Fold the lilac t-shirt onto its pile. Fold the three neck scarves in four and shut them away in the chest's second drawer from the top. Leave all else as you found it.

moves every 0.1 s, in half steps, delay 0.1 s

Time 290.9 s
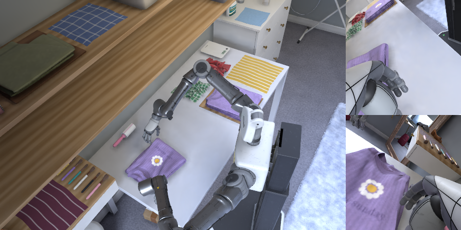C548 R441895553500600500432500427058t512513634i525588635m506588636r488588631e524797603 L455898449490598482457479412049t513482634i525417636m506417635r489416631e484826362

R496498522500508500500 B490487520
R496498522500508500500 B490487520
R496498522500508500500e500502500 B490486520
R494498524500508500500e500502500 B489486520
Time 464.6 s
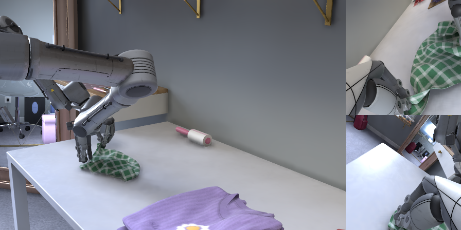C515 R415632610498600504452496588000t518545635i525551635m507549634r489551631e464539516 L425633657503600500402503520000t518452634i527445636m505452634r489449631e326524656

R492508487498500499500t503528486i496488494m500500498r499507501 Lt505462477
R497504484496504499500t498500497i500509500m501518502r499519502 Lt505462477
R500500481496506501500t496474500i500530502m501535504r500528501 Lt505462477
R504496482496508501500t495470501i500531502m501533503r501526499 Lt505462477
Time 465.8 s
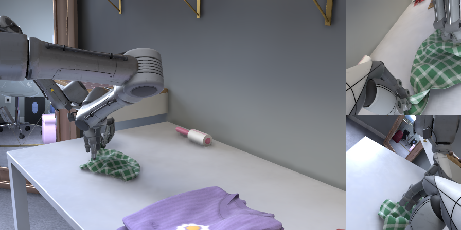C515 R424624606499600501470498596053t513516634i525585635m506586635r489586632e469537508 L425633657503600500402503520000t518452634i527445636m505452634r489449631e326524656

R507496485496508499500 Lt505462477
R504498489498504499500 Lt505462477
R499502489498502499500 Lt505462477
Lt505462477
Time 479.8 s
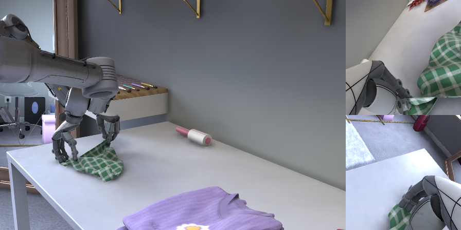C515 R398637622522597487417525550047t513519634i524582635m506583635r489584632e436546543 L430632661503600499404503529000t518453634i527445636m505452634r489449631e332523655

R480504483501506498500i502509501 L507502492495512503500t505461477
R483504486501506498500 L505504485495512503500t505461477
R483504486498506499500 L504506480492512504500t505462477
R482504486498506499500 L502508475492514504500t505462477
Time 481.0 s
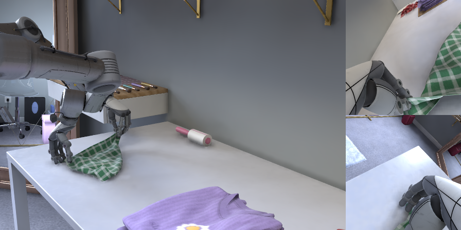C515 R394637619519597484425525561048t513519634i525585635m506583635r489584632e437542543 L439628672503600499410503544000t518452634i527445636m505452634r489449631e345524652

Ri501504501 Lt505462477
Lt505462478
Ri501503501 L479522428t505462477
Ri501503501 L480524426t505462477
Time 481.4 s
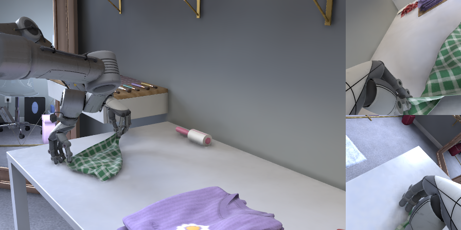C515 R394637619519597484425525561048t513519634i525585635m506583635r489584632e437542543 L439628672503600499410503544000t518452634i527445636m505452634r489449631e345524652

Lt505462477
Lt505462477
Ri501503501 Lt505462477
Lt505462477
Lt505462477
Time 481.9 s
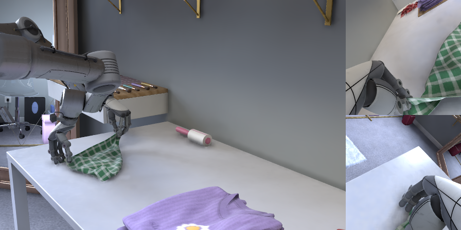C515 R394637619519597484425525561048t513519634i525584636m506583635r489584632e437542543 L439628671503600499410503544000t518452634i527445636m505452634r489449631e345525652

Ri502502500 Lt505462477
L479520430487506506500t505462477
L475520429487504506500t505462477
Ri501502501 L472520432488500505500t505462477
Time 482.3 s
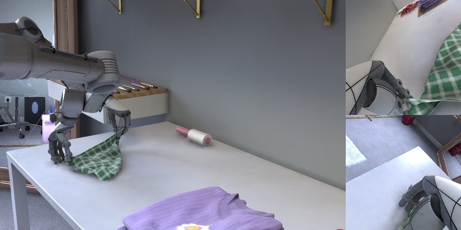C515 R394637619519597484425525561048t513519634i525584635m506583635r489584632e437542543 L439628671502600499410503544000t518452634i527445636m505452634r489449631e345524652

L469520433491498503500t505462477
L468520435491498503500t505462477
L472520438491498503500t505462477
R496504492i501502500 L474516443492498504500t505461477
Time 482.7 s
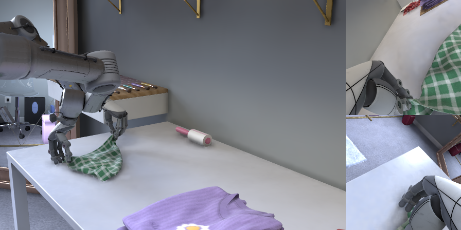C515 R394637619519597484425525561048t513519634i525583636m506583635r489584632e437542543 L436629669503600499408503539000t518453634i527445636m505452634r489449631e341523653

L477516446492500504500t505462477
Lt505462477
L485512455t505462477
Lt505461477
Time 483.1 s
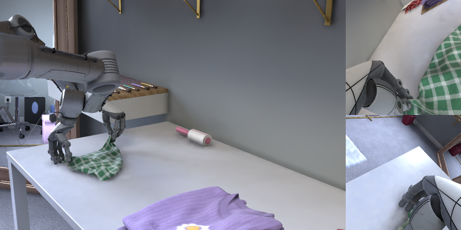C515 R394637619519597484425525561048t513519634i525583635m506583635r489584632e437542543 L434630667503600499407503537000t518453634i527445636m505452634r489449631e339523654

Lt505461477
Lt505462477
Lt505462477
Lt505462477
L487510462t505461477
L489510463t505461477
Lt505462477
Lt505462477
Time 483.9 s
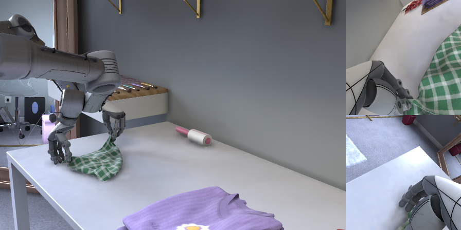C515 R394637619519597484425525561048t513519634i525583635m506583635r489584632e437542543 L434629667503600499407503537000t518452634i527445636m505452634r489449631e339523654

Lt505462477
Lt505461477
R497502495 Lt505461477
R497496495i500501500 Lt505462477
R496488494 Lt505462477
R495478496 Lt505462477
R499472497503504499500i500499500 Lt505461477
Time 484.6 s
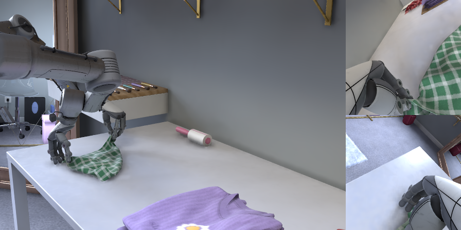C515 R394635619520597483425526561048t513519634i525584635m506583635r489584632e438540543 L434629667503600499407503537000t518453634i527445636m505452634r489449631e339523654

R508476496505510504500 Lt505461477
R516480495508514507500 Lt505462477
R521482494512516508500 Lt505462477
R519484494512518508500 Lt505462477
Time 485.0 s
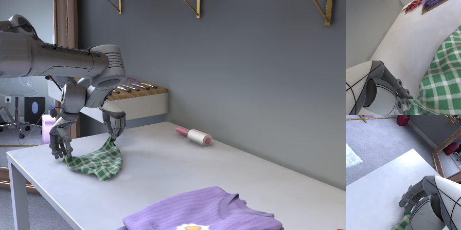C515 R396631618515598486428521566048t513519634i525583636m506583635r489584632e442538540 L434629667503600499407503537000t518453634i527445636m505452634r489449631e339523654

R519486494511520510500 Lt505461477
R517484493511520510500 Lt505461477
R517484493510522509500 Lt505462477
R515484494509522511500 Lt505462477
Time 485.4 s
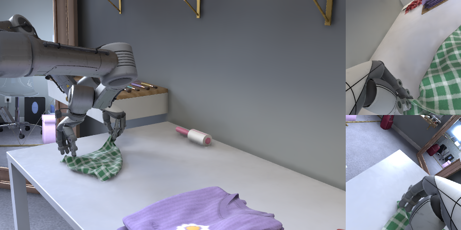C515 R401628618506600494436509576048t513519634i525583636m506583635r489584632e450535534 L434629667503600499407503537000t518453634i527445636m505452634r489449631e339523654

R510488495507520511500 Lt505462477
R504492495502516507500 Lt505461477
R495494496 Lt505461477
Lt505462477
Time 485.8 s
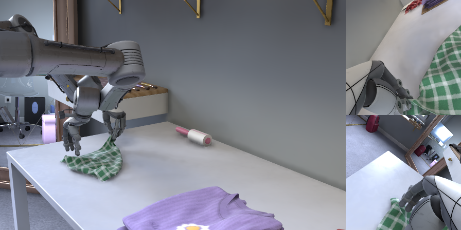C515 R404626617499600499444500583048t513519634i525583636m506583635r489584632e455534529 L434629667503600499407503537000t518453634i527445636m505452634r489449631e339523654

R492496499500506500500 Lt505462477
Lt505462477
Lt505461477
Lt505461477
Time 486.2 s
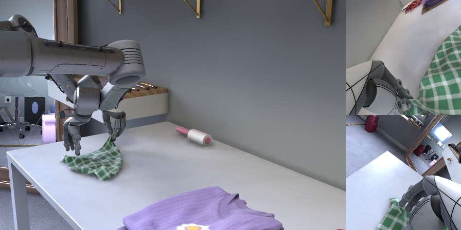C515 R405626617500600500444500583048t513519634i525583636m506583635r489584632e455534529 L434629667503600499407503537000t518453634i527445636m505452634r489449631e339523654

Lt505462477
R492494499 Lt505462477
Lt505462477
Lt505461477
R492496498 Lt505461477
Lt505462477
Lt505462477
Lt505462477
Lt505461477
Lt505461477
Lt505462477
Lt505462477
Lt505462477
Lt505461477
Lt505461477
Lt505462477
Lt505462477
Lt505461477
Lt505461477
Lt505462477
Lt505462477
Lt505461477
Lt505461477
Lt505462477
Lt505462477
Lt505461477
Lt505461477
Lt505462477
Lt505462477
Lt505461477
Lt505461477
Lt505462477
L485512455t505462477
Lt505461477
Lt505461477
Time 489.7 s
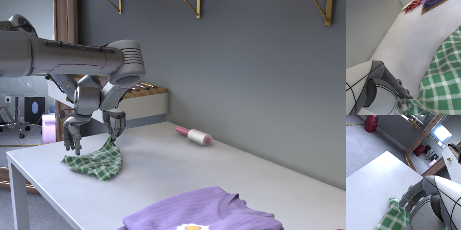C515 R405626618500600500444500583048t513519634i525583636m506583635r489584632e455534529 L434629667503600499407503537000t518453634i527445636m505452634r489449631e339523654

Lt505462477
Lt505462477
Rt500499500i500501500m500502500r500501500 Lt505461477
R489500503t500498500 Lt505461477
R487506506499508502500 Lt505462477
R486510512499510502500r500501500 Lt505462477
R482514515499512502500 Lt505461477
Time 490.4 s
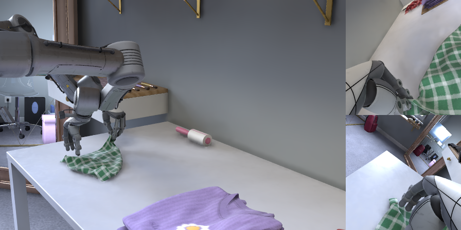C515 R404627619499600500444500583050t513517634i525584635m506584635r489584632e454535530 L434629667503600499407503537000t518453634i527445636m505452634r489449631e339523654

R482516517501512503500 Lt505461477
R482516517501510503500 Lt505462477
R483516513499510502500 Lt505462477
R486518512499510502500 Lt505462477
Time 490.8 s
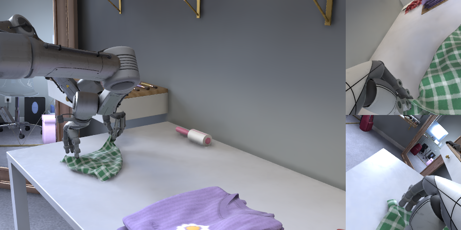C515 R402631623498600501447498585051t513517634i525584635m506585635r489585632e451539532 L434629667503600499407503537000t518453634i527445636m505452634r489449631e339523654

R485520508501510503500 Lt505461477
R489520503 Lt505461477
R490518499 Lt505462477
R490512499 Lt505462477
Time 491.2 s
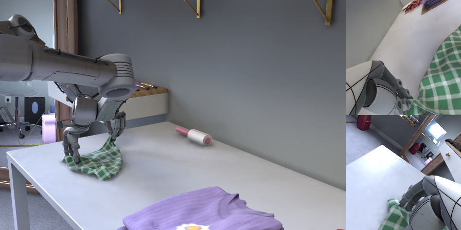C515 R401637625498600502449497586051t513517634i525584635m506585635r489585632e448544534 L434629667503600499407503537000t518453634i527445636m505452634r489449631e339523654

R490502499 Lt505461477
Lt505461477
Lt505462477
Lt505462477
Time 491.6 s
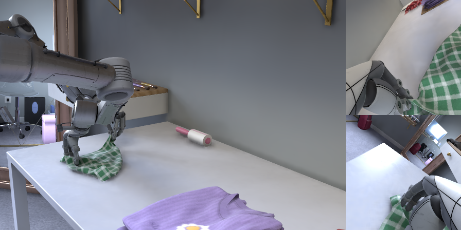C515 R401639625499600502448498585051t513517634i525584635m506585635r489585632e447546534 L434629667503600499407503537000t518453634i527445636m505452634r489449631e339523654

Rt500501501 Lt505461477
Ri500499500m500499500r500499500 Lt505461477
Rt501504500i500495500m500495500r500495500 Lt505462477
R490500499t501505500 Lt505462477
R489500501i500495500m500495500r500495500 Lt505461477
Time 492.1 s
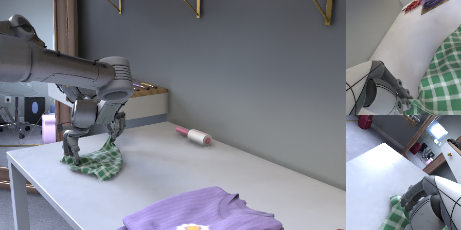C515 R401638625499600502448498585049t513517634i525582636m506583635r489583632e447545534 L434629667503600499407503537000t518453634i527445636m505452634r489449631e339523654

R487498502498510506500t501505500i500495500m500495500r500494500 Lt505461477
R487498502i500495500m500495500 Lt505461477
R487498502t501505500i500495500m500495500r500494500 Lt505462477
Rt501506500i500495500m500495500r500494500 Lt505462477
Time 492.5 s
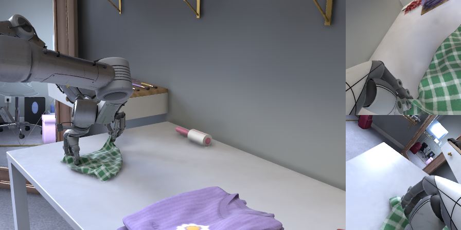C515 R401638626499600501448498585041t513518634i525576636m506576635r489576632e447546534 L434629666502600499407503537000t518453634i527445636m505452634r489449631e339523654

R485498499t501506500i500494500m500495500r500494500 Lt505461477
R485498501t501507500i500494500m500495500r500494500 Lt505461477
Rt501507500i500494500m500495500r500494500 Lt505461477
R485500499t501508500i500494500m500495500r500494500 Lt505462477
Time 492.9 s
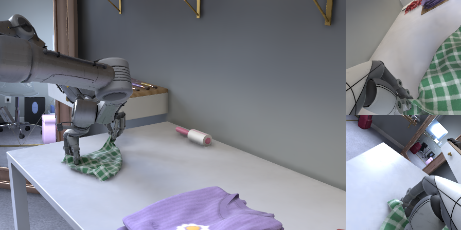C515 R401638627499600501448498585032t514520635i525569636m506570635r489569632e446546535 L434629667503600499407503537000t518453634i527445636m505452634r489449631e339523654

R485500501t501508500i500494500m500495500r500494500 Lt505462477
Rt502510500i500494500m500495500r500494500 Lt505461477
R485500501t502510500i500494500m500495500r500494500 Lt505461477
Rt502511499i500494500m500495500r500494500 Lt505461477
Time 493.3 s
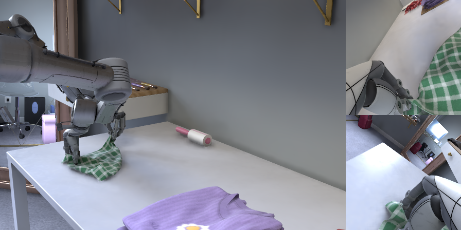C515 R401638627499600501448498585023t514523635i525561636m506563635r489561632e446546535 L434629667503600499407503537000t518453634i527445636m505452634r489449631e339523654

R485500499t502512499i500493499m500495500r500494500 Lt505461477
R485500499t502512499i499493499m500495500r500494499 Lt505461477
R485500501m500495500 Lt505461477
Rt501509499m500494499 L487512462t505461477
